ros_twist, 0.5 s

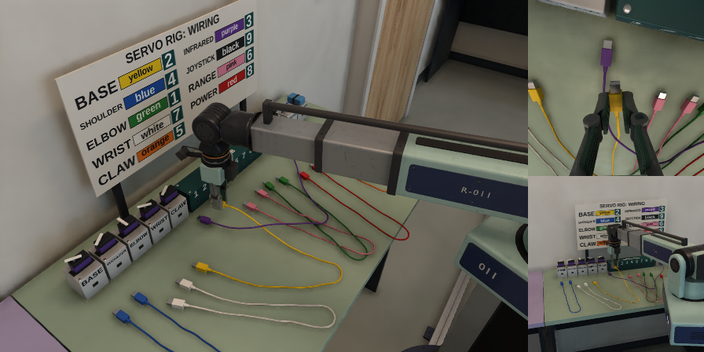R 403 -599 882, 0 1 -100, -84 -54 -1, 15. Base. Camera 752 72 1608, -44 -62 -65, -81 58 1

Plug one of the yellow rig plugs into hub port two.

twist: {linear: {x: -0.029, y: -0.089, z: -0.078}, angular: {x: 0.00, y: 0.00, z: -0.39}}
gripper: {position: 0.000}
cmd_vel: {linear: {x: 0.000, y: 0.000}, angular: {z: 0.000}}
